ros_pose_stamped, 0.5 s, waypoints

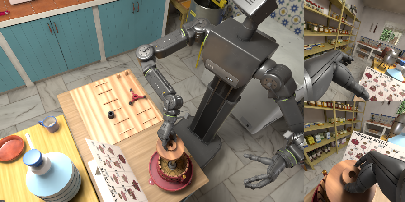R 533 71 1071, 0 52 -85, 100 0 -1, 29, tips 11 10 104, 12 65 105, 5 38 52, -8 35 47, -18 35 42. L 486 346 1277, 49 -73 -49, -86 -50 -12, 81, tips 13 10 103, 18 -89 104, 3 -89 105, -11 -90 102, -24 -88 86. Base. Camera 907 260 1960, -44 -39 -81, -73 68 6
right_pose: {position: {x: 0.5332, y: 0.0709, z: 1.0707}, orientation: {x: -0.681, y: -0.680, z: -0.191, w: 0.195}}
right_gripper: {position: 0.0287}
right_thumb: {thumb_x: 0.0111, thumb_y: 0.0102, thumb_z: 0.1042}
right_index: {index_x: 0.0120, index_y: 0.0651, index_z: 0.1051}
right_middle: {middle_x: 0.0052, middle_y: 0.0379, middle_z: 0.0524}
right_ring: {ring_x: -0.0080, ring_y: 0.0351, ring_z: 0.0468}
right_little: {little_x: -0.0183, little_y: 0.0351, little_z: 0.0424}
left_pose: {position: {x: 0.4862, y: 0.3456, z: 1.2767}, orientation: {x: 0.730, y: -0.458, z: 0.462, w: 0.208}}
left_gripper: {position: 0.0806}
left_thumb: {thumb_x: 0.0126, thumb_y: 0.0103, thumb_z: 0.1033}
left_index: {index_x: 0.0177, index_y: -0.0890, index_z: 0.1043}
left_middle: {middle_x: 0.0033, middle_y: -0.0895, middle_z: 0.1053}
left_ring: {ring_x: -0.0106, ring_y: -0.0901, ring_z: 0.1021}
left_little: {little_x: -0.0236, little_y: -0.0879, little_z: 0.0857}
base: {forward: 0.0000, left: 0.0000, turn_left: 0.000}

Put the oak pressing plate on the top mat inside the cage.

right_pose: {position: {x: 0.5361, y: 0.1153, z: 1.0671}, orientation: {x: -0.665, y: -0.695, z: -0.191, w: 0.197}}
right_gripper: {position: 0.0133}
right_thumb: {thumb_x: 0.0134, thumb_y: 0.0330, thumb_z: 0.0996}
right_index: {index_x: 0.0148, index_y: 0.0435, index_z: 0.1001}
right_ring: {ring_x: -0.0082, ring_y: 0.0344, ring_z: 0.0473}
right_little: {little_x: -0.0181, little_y: 0.0351, little_z: 0.0424}
left_pose: {position: {x: 0.4858, y: 0.3453, z: 1.2769}, orientation: {x: 0.730, y: -0.458, z: 0.463, w: 0.207}}
base: {forward: -0.0001, left: -0.0002, turn_left: 0.000}
